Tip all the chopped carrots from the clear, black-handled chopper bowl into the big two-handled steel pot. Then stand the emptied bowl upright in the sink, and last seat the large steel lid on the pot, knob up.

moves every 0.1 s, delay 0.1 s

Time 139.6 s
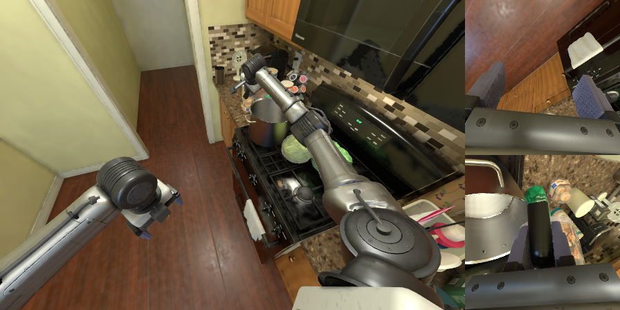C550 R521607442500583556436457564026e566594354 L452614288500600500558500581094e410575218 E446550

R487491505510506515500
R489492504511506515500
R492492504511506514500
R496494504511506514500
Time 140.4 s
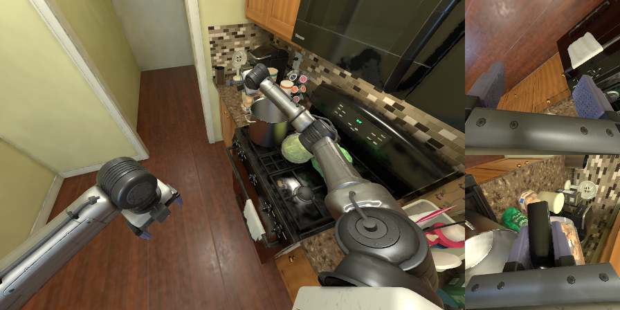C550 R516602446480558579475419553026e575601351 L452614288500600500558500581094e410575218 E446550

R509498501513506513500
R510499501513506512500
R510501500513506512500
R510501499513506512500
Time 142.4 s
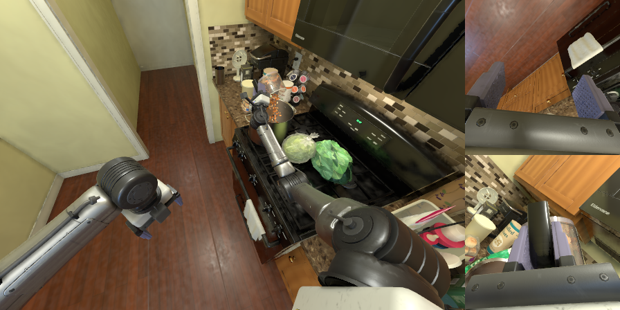C550 R533599439508459591548422461026e561644326 L452614288500600500558500581094e410576218 E446550

R505500492514504506500
R506499492514503506500
R504500493512501505500
R503500494509500503500
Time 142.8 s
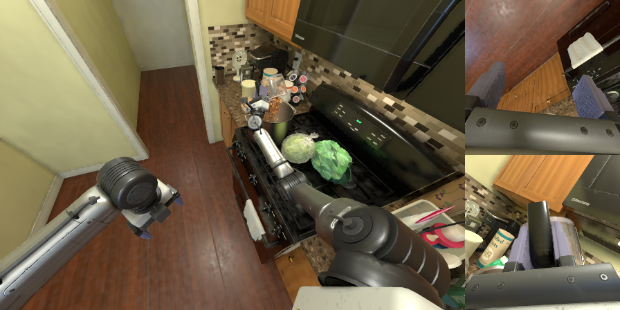C550 R535600435517443580553437443026e562644326 L452614288500600500558500581094e410576218 E446550

R502500496505500501500
hold
hold
R500499501500500500500
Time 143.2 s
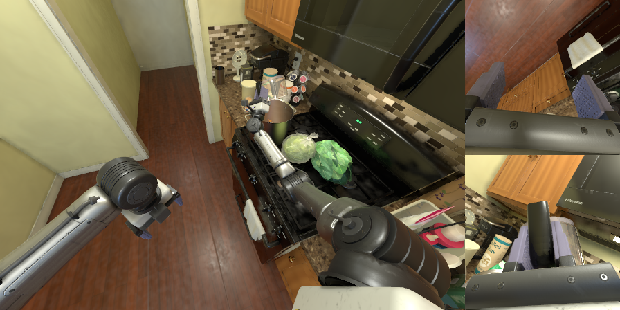C550 R536600434518439578554440441026e563644326 L452614288500600500558500581094e410576218 E446550

hold
hold
hold
hold
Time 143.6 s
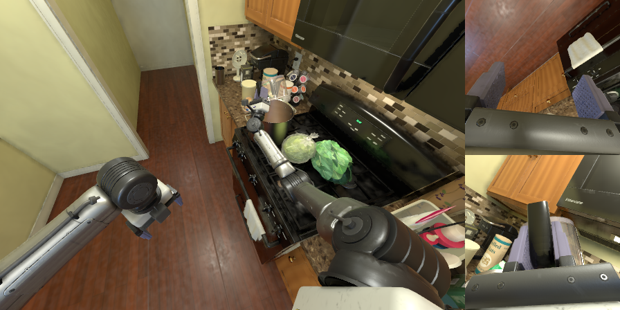C550 R536600434518440578554440441026e563644327 L452614288500600500558500581094e410576218 E446550

hold
hold
R499499501
R498499504497502499500
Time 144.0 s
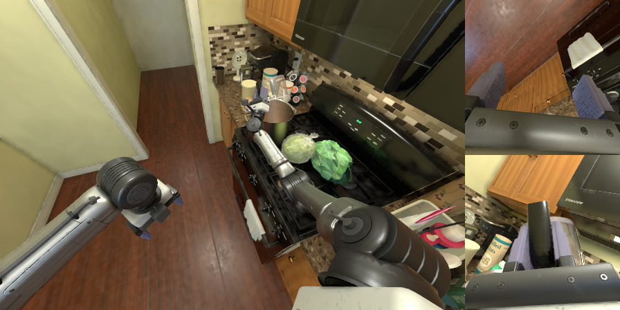C550 R536600434518440578554440441026e563644327 L452614288500600500558500581094e410576218 E446550

R497499508493503498500
R495498513489504496500
R494498517486506495500
R493497519484506494500
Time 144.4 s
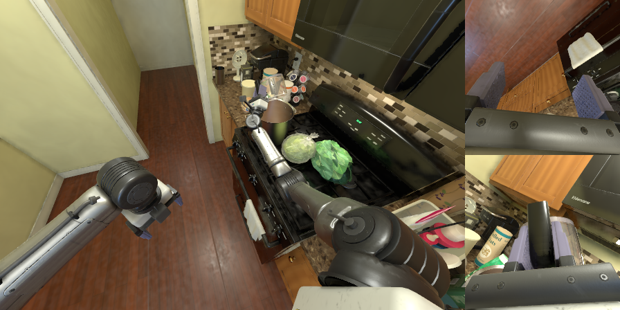C550 R534599438520449584548431446026e558644327 L452614288500600500558500581094e410575218 E446550

R493498518483506494500
R495499514483507494500
R496500510483507494500
R498501503482507494500
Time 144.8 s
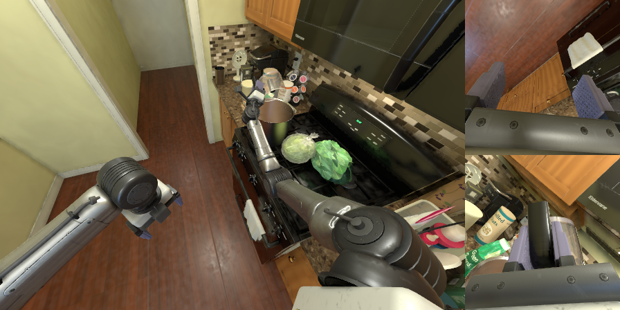C550 R532599445526469592538416461026e544641329 L452614288500600500558500581094e410575218 E446550

R502502495482507495500
R505503487483507496500
R507505481483507496500
R508505478482506496500
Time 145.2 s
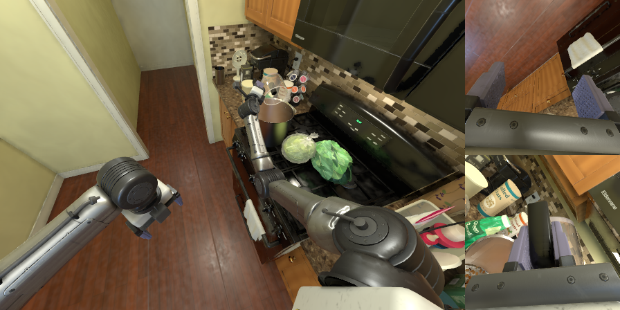C550 R533600442534492594530407481026e536639328 L452614288500600500558500581094e410576218 E446550

R509504476482506496500
R510503476482507497500
R511502475482507498500
R512499474482507498500
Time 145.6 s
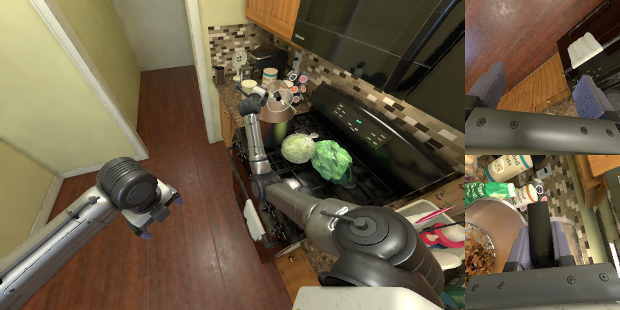C550 R536602432542515589526404504026e532641325 L452614288500600500558500581094e410576218 E446550

R514497473482507498500
R514497473483507499500
R514497473483508500500
R515497471482508500500
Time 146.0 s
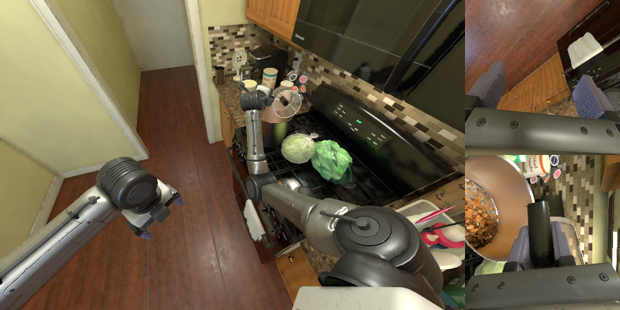C550 R541602420550537579527407526026e527640324 L452614288500600500558500581094e410576218 E446550

R516498470482507500500
R516499468482507501500
R516501467482508501500e490492502
R517501466482508501500e481489499
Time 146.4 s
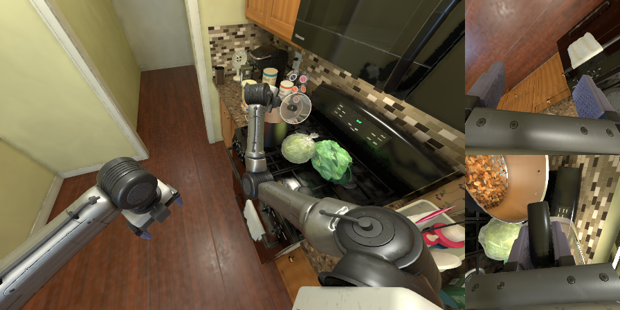C550 R548601407556556561532418547026e523637325 L452614288500600500558500581094e410576218 E446550

R517502466482508502500e473486496
R517502464482508503500e469483495
R517503463482508503500e469481495
R516504462482507503500e470480494
